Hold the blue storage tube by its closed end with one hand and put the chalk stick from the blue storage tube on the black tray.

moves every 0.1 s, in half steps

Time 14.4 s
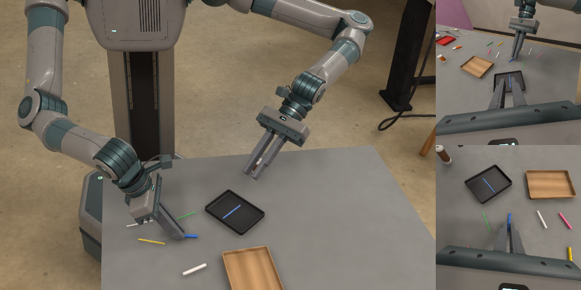C538 R489728449550587501502500400007e398685510 L531705481447559439425500566016e607660595

L516460521
L505480512
hold
hold
hold
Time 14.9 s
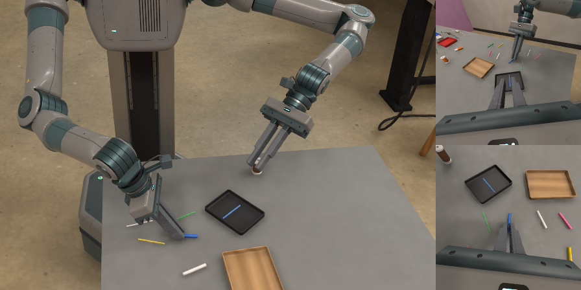C538 R489728449550587501502500400007e398685510 L532702483446559440425500567016e609656599

R499500502500500500515
R499498502
hold
hold
R499496502
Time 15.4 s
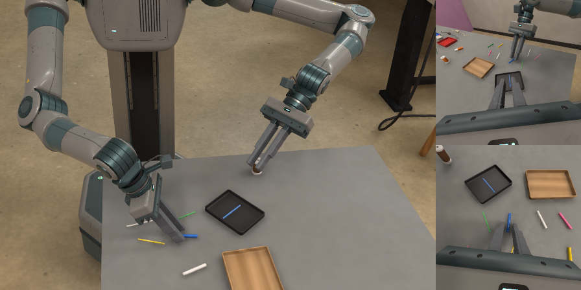C538 R490728449550587501502500400022e398685510 L532702483446559440425500567016e609656599

R499488502
R496474503
R490442502
R481410502
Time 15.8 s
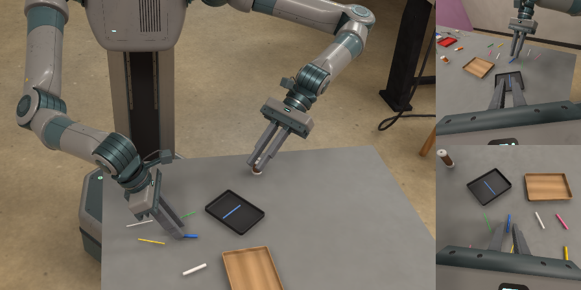C538 R489723449550587501502500400022e397684509 L532702483446559440425500567016e609656599

R470384501e484456479
R463376502
R463392502
R470418503
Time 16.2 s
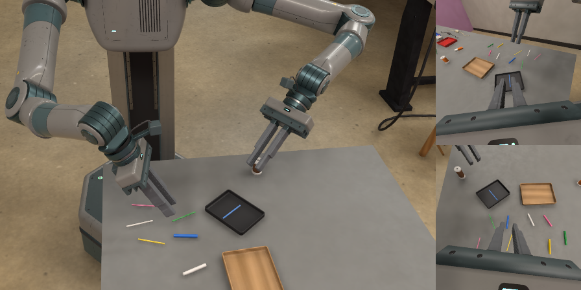C538 R484704449550587500502499400022e394677505 L532702483446559440425500567016e609656599

R479452503
hold
hold
hold
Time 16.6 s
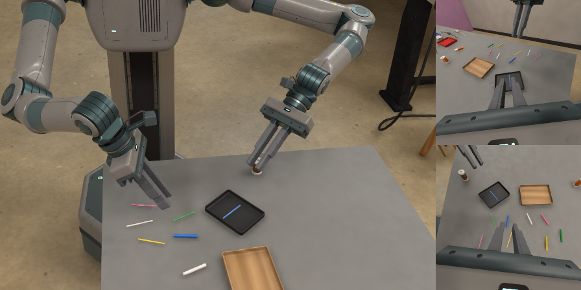C538 R482700449550587501502500400022e392674504 L532702483446559440425500567016e609656599

hold
hold
hold
hold
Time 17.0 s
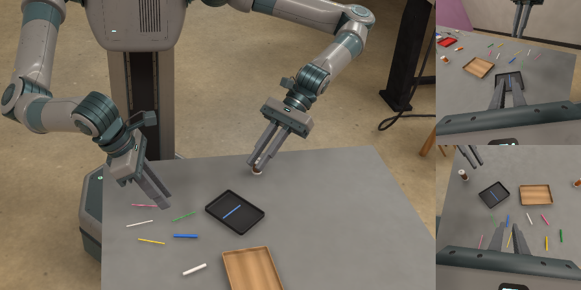C538 R482700449550587501502500400022e392674504 L532702483446559440425500567016e609656599

hold
hold
hold
hold
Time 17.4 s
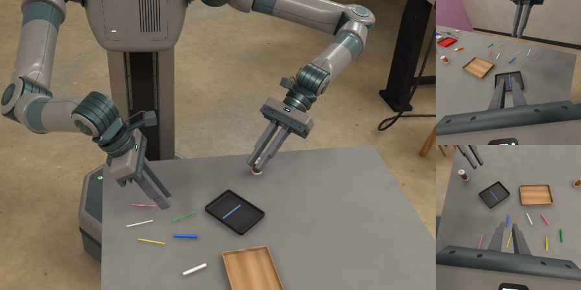C538 R482700449550587501502500400022e392674504 L532702483446559440425500567016e609656599

done
